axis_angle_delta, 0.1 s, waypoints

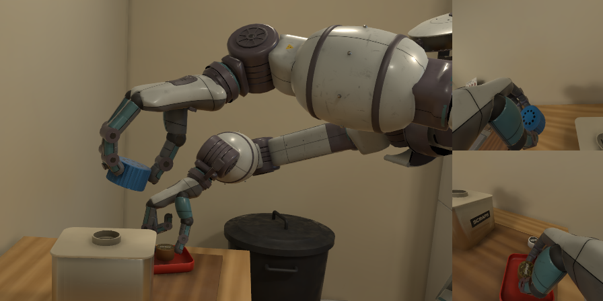R 729 -215 60, 14 35 -92, 93 -36 0, 23, tips 21 27 153, 22 86 155, 9 55 79. L 908 171 344, 35 -6 -93, -92 -19 -33, 51, tips 22 -19 153, 30 -92 155, 6 -89 153. Camera 1111 974 528, -40 -90 -19, -92 39 6

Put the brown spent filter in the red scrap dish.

right position: -0.1 0.0 -1.6; rotation: -0.12 0.95 0.28 0.3; gripper: 0.9; thumb: 0.1 1.0 -0.2; index: 0.1 -1.0 -0.2; middle: 0.0 0.0 0.0
left position: 0.1 -0.1 0.0; rotation: 0.04 0.91 0.41 0.4; gripper: 3.6; thumb: 0.2 -1.1 -0.1; index: -0.1 0.9 -0.1; middle: 0.0 0.0 0.1
